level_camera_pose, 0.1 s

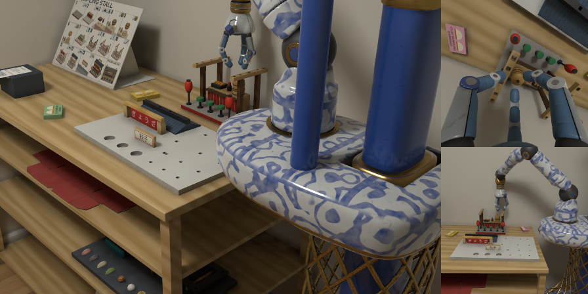R 60 465 1566, -1 100 -1, -63 0 78, 34, tips 0 -25 147, 22 13 147, -21 13 146. Base. Camera 647, 1 43 90, 100 -1 0
R515616641499600499437500578034t500500500i500500500m500500500 B500500500

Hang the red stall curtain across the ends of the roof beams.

R507616639499600499449500586035
